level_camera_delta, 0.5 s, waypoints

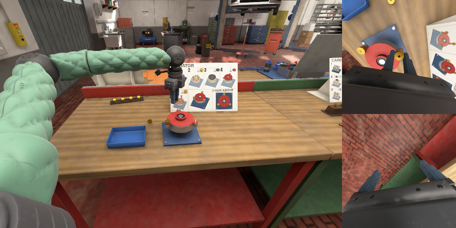R 786 280 140, 0 100 0, -86 0 51, 110. L 17 351 683, 0 100 0, 53 0 85, 24. Head 31 32. Camera 503, 0 54 84, 100 1 0

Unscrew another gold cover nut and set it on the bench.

R499500499500500500500 L394505501500609499477 E500500
